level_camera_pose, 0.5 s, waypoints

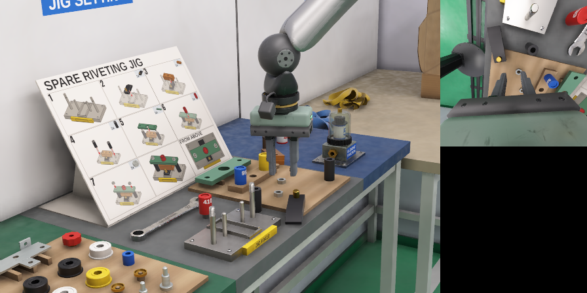R 104 423 1173, 2 100 4, -96 1 28, 30. Camera 495, -1 30 95, 100 4 0
R526606543502600504404501528030

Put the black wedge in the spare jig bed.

R530607530509599514402506521047
